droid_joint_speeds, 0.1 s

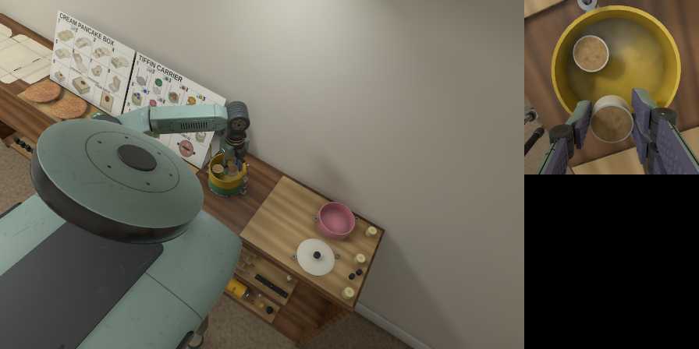R joints -80 110 71 124 63 93 -118, 578 75 135, 0 0 -100, 93 -36 0, 39. Torso joints 552. Base. Camera -34 -275 1037, 57 21 -79, 52 -84 15

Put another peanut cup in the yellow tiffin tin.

[-0.03, -0.10, 0.20, 0.14, 0.20, -0.15, -0.03, 0.71, 0.000, 0.000, 0.000, 0.00]
